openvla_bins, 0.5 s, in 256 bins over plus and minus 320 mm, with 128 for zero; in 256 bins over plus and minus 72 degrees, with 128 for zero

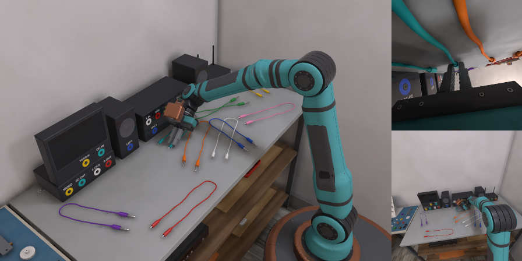R -96 48 1499, -40 88 -23, 87 29 -41, 10. Camera 955, -2 -80 -60

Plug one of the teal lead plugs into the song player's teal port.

130 107 117 134 133 127 1
